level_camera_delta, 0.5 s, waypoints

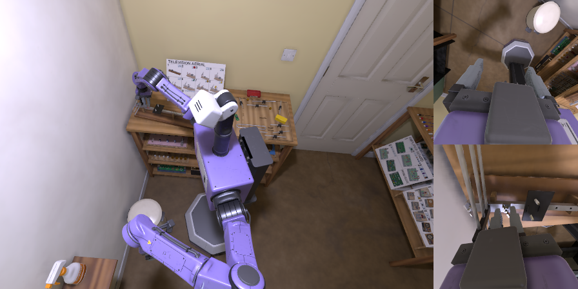R -416 1121 1074, 0 100 -1, 100 0 1, 20. L -192 911 150, 0 100 0, -26 0 96, 94. Base. Camera 1233, 5 83 55, 100 -6 0

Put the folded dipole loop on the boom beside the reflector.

R523409497 L500500499 B500500500
